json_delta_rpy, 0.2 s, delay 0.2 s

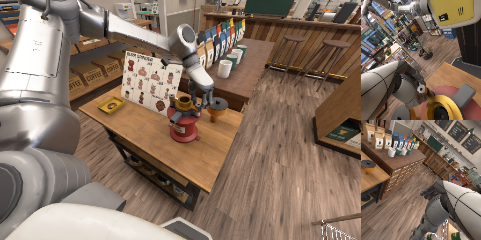R 407 -389 444, 0 0 -100, 100 0 0, 104, tips 9 -10 133, 25 112 135, 7 113 135, -11 113 131. L 534 142 214, 1 0 -100, 36 93 0, 16, tips 16 -35 134, 26 -68 135, 7 -68 135, -11 -46 60. Base. Head 25 45. Camera 128 33 546, 64 30 -71, 42 -91 0

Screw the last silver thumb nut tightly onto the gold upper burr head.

{"left": {"position": {"x": 0.5, "y": -0.9, "z": 0.1}, "rotation": {"roll": -0.3, "pitch": 0.2, "yaw": -24.7}, "grip": 0.01, "thumb": {"thumb_x": -0.1, "thumb_y": 1.3, "thumb_z": 1.2}, "index": {"index_x": -0.5, "index_y": -1.5, "index_z": 0.8}, "middle": {"middle_x": 0.3, "middle_y": -1.1, "middle_z": 0.1}}}
